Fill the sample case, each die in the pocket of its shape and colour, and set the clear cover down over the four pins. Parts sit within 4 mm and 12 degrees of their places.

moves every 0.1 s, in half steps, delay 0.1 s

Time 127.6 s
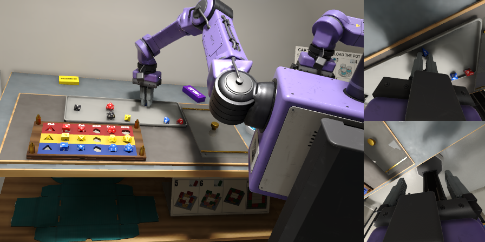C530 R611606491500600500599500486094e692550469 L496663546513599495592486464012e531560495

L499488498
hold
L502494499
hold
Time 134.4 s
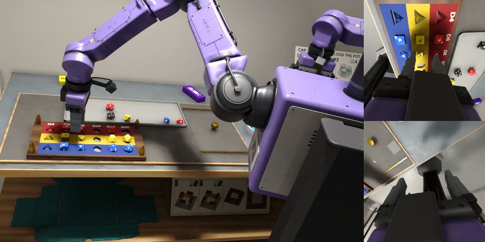C530 R611606491500600500599500486094e692550469 L451652477500600509499491600040e514542479

L584500603496526500500
L583498604494524501500
L584500603494524501500
L583500604494524501500e576514527
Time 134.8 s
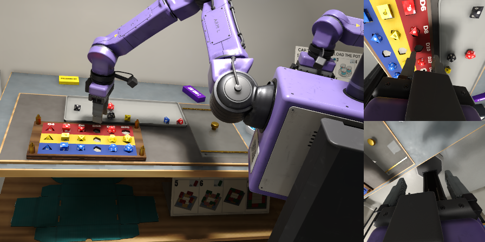C530 R611606491500600500599500486094e692550469 L464652494500600506513494599040e527542484

L580506599494526501500e569518526
L574512591494526501500e560524526
L558520572496522500500e542524522
L543524550497518499500
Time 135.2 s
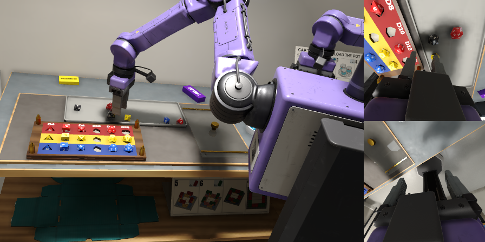C530 R611606491500600500599500486094e692550469 L477652510500600502526498596040e539544488

L523520529
hold
L503504505500502500500
hold
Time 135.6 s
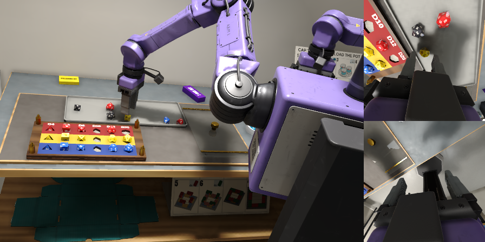C530 R611606491500600500599500486094e692550469 L482655516500600500534500594040e542547491

hold
hold
L500510500
L500520500
L500530500
